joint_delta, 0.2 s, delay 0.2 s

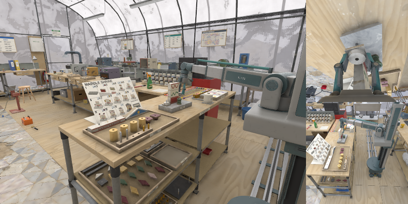R joints 17 94 128 129 11 -94 -86, 750 -163 980, 7 18 -98, -94 34 0, 48. Torso joints 661. Base. Camera -16 1086 1294, 64 -72 -27, -75 -66 0

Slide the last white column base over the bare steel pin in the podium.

R500494500500500506499491 B500500500
